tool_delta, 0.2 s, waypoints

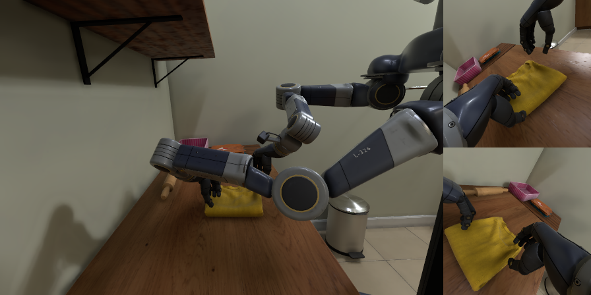R 110 292 651, -21 98 6, -39 -14 91, 36, tips 15 21 124, 21 72 126, 4 72 126, -13 72 122, -28 75 109. L -42 326 583, 21 98 7, -33 14 -93, 36, tips 15 -21 124, 21 -72 126, 4 -73 126, -13 -73 121, -27 -75 109. Base. Camera 394, -1 27 96, 100 5 0

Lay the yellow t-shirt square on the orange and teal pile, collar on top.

R511487509499499505500t500500500i500500500m500500500r500500500l501501500 L500500500500500500501t500501500i500500500m500500500r500500500l500500500
